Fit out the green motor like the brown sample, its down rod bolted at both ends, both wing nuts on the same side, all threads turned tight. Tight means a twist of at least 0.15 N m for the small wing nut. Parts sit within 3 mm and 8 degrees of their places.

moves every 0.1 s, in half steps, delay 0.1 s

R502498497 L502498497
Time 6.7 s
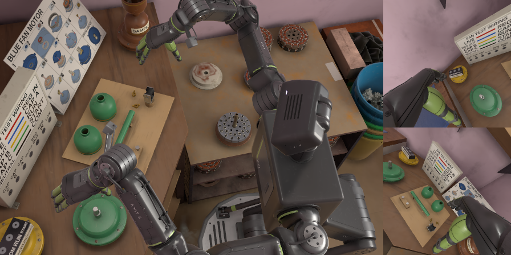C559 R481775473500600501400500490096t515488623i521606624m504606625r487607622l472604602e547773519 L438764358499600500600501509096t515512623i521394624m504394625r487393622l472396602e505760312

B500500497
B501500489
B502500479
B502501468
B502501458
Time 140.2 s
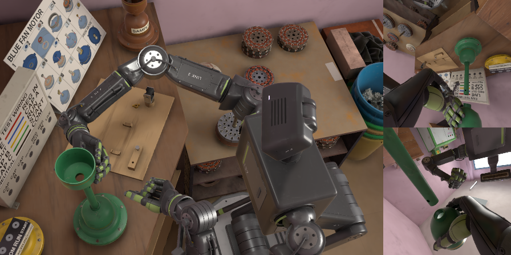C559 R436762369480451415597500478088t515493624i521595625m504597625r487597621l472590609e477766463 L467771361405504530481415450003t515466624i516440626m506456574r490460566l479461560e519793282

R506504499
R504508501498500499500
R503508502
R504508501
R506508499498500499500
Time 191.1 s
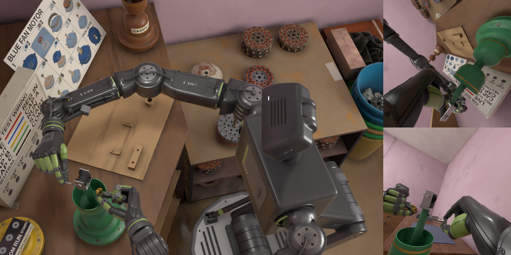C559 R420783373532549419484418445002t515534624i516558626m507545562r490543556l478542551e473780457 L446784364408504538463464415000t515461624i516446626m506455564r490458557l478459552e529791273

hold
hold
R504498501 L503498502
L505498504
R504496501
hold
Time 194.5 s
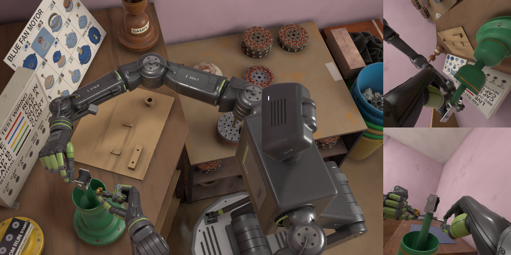C559 R424782374530547417478418446002t516534624i516558626m507545562r489543556l478542551e475779466 L446784365408504538463464415000t515461624i516446626m506455564r490458557l478459552e529791273

R506498499e501490498
R507496498 Le500496500
R507498498
R508498499
R511500499
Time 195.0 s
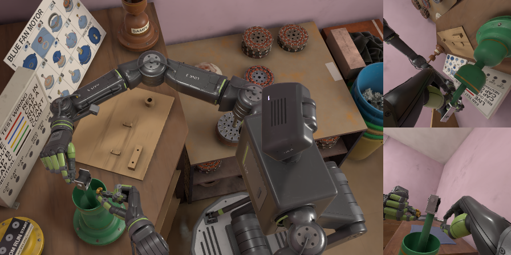C559 R425782374530547417478418446002t516534624i516558626m507545562r489543556l478542551e476778467 L446784365408504538463464415000t515461624i516446626m506455564r490458557l478459552e529791273

R512496497
R512496497
R512498497
R512498497
R512496497
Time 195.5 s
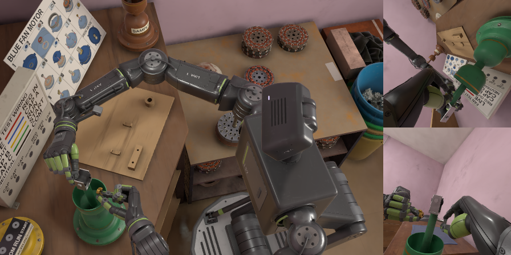C559 R428782373530547417478418446002t516534624i516558626m507545562r489543556l478542551e476777469 L446784365408504538463464415000t515461624i516446626m506455564r490458557l478459552e529791273

R514496495
R514498495
R512498497
R512496497
R511496496
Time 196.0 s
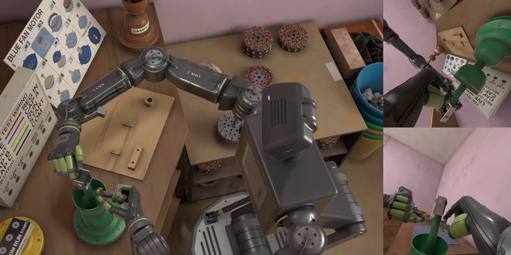C559 R430782372530547417478418446002t516534624i516558626m507545562r489543556l478542551e477777471 L446784365408504538463464415000t515461624i516446626m506455564r490458557l478459552e529791273

R510498497
R508498499
hold
R506498499
hold
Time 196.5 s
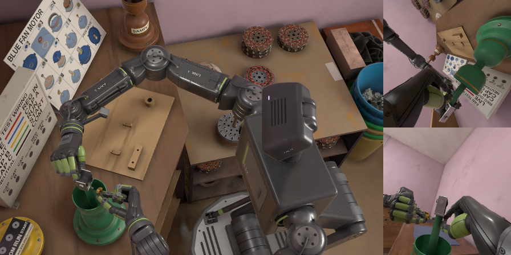C559 R432782372530547417478418446002t515534624i516558626m507545562r489543556l478542551e478777472 L446784365408504538463464415000t515461624i516446626m506455564r490458557l478459552e529791273

hold
hold
R504496498503500500500
R504496498507500498500
R502496497515500497500
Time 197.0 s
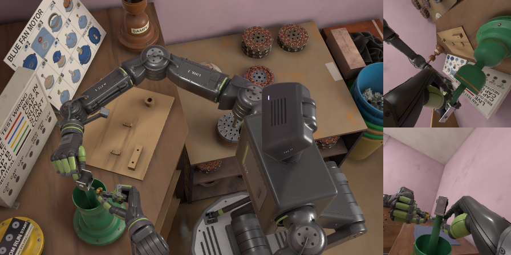C559 R432782372531548418478419445002t515534624i516558626m507545562r489543556l478542551e478776472 L446784365408504538463464415000t515461624i516446626m506455564r490458557l478459552e529791273

R501496496524500496500
R501492496528500494500
R504492495532500492500
R504492495532500492500
R502494494532500492500
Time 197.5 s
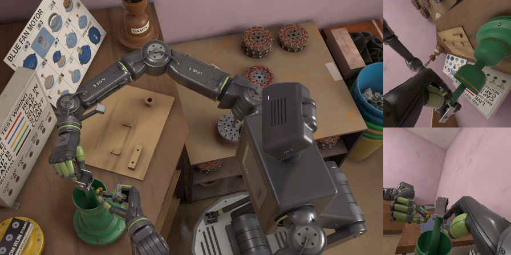C559 R432782371534564431474436427002t516534624i516558626m507545562r489543556l478542551e478765468 L446784365408504538463464415000t515461624i516446626m506455564r490458557l478459552e529791273

R502494494532498492500
R501494496531500493500
R501494496526500495500
R502496497518500496500
R504496498510500497500
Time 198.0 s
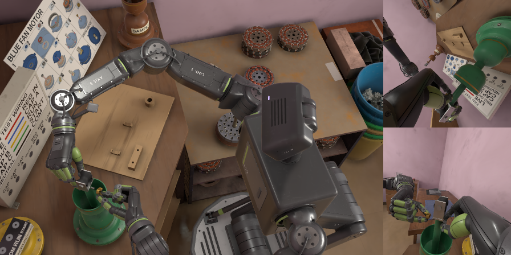C559 R432781371539578451470460413003t515534624i516558626m507545562r489543556l478542551e479755460 L446784365408504538463464415000t515461624i516446626m506455564r490458557l478459552e529791273

hold
hold
hold
hold
L502498501500498500500
